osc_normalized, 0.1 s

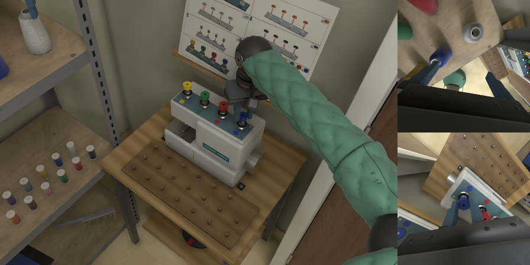R 830 -557 973, 0 0 -100, -16 99 0, 26. L 901 -9 1260, 0 0 -100, 0 -100 0, 110. Camera 178 -373 1715, 63 -6 -78, -7 -100 2

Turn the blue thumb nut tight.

[0.000, 0.000, 0.000, 0.007, 0.007, 0.000, 0.64, 0.000, 0.000, 0.000, 0.000, 0.000, 0.000, -1.00]
